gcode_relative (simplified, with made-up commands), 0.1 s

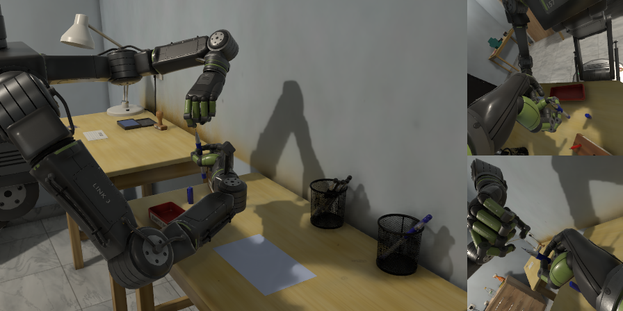R 457 7 162, -38 92 9, 92 38 8, 2, tips 17 33 107, 19 55 108, 6 45 62, -10 43 55, -22 42 51. L 457 -4 222, -6 -4 -100, 80 60 -7, 16, tips 17 -25 107, 17 -68 108, 6 -44 74, -10 -40 66, -21 -39 59. Base. Camera -32 -1092 564, 45 83 -33, 88 -48 -2

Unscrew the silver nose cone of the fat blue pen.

T1 G91 G1 X-0.3 Y0.4 Z-0.3 A0.6 B2.3 C0.3 S0.0
T1 M100 (index) 0.0 -1.1 -0.1
T2 G91 G1 X0.2 Y0.3 Z-6.1 A0.0 B0.0 C0.0 S11.3
T2 M100 (index) -0.1 2.2 0.0
